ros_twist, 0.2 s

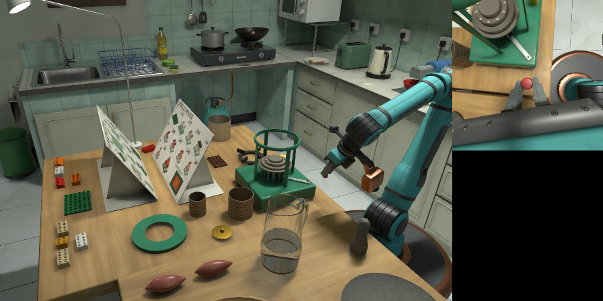R 328 -165 157, -6 -45 -89, -99 13 0, 21. Base. Camera 1370 300 811, -65 -60 -47, -68 74 1

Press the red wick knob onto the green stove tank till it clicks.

twist: {linear: {x: -0.068, y: -0.084, z: -0.031}, angular: {x: 0.01, y: 0.00, z: 0.28}}
gripper: {position: 0.000}
cmd_vel: {linear: {x: 0.000, y: 0.000}, angular: {z: 0.00}}
